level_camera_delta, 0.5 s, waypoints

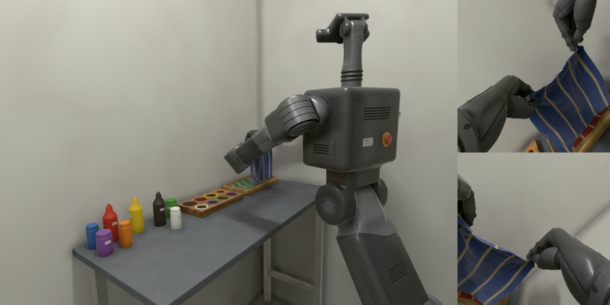R 230 164 1587, -41 87 29, -71 -50 49, 0, tips 10 50 122, 22 45 124, 0 54 128, -13 47 122, -28 49 110. L 126 205 1451, -24 87 42, 45 49 -75, 0, tips 15 -54 119, 21 -58 126, 3 -52 124, -13 -49 122, -27 -51 109. Base. Camera 448, 0 16 99, 100 3 0

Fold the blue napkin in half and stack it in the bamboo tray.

R498516514499507500500t509526485i497485492m505485493r500501500l500500500 L494520518t504484491i498521491m501506497r500500500l500500500 B500500500
